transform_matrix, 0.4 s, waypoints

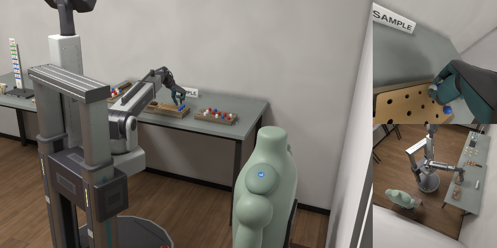R 672 206 842, 0 0 -100, 91 -42 0, 0, tips 15 36 122, 16 61 122, 7 32 69, -8 29 64, -17 31 56. Base. Camera -931 -1347 1673, 67 62 -40, 69 -73 2
matrix: 0.416 0.909 0.003 0.672 0.909 -0.416 0.002 0.206 0.004 0.002 -1.000 0.842; gripper: 0.000; thumb: 0.015 0.036 0.122; index: 0.016 0.061 0.122; middle: 0.007 0.032 0.069; ring: -0.008 0.029 0.064; little: -0.017 0.031 0.056
base: 0.000 0.000 0.000

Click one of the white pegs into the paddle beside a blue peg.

matrix: 0.417 0.909 0.002 0.672 0.909 -0.417 0.002 0.206 0.003 0.001 -1.000 0.835; thumb: 0.019 0.058 0.112; index: 0.019 0.043 0.117; ring: -0.008 0.029 0.062; little: -0.016 0.031 0.057
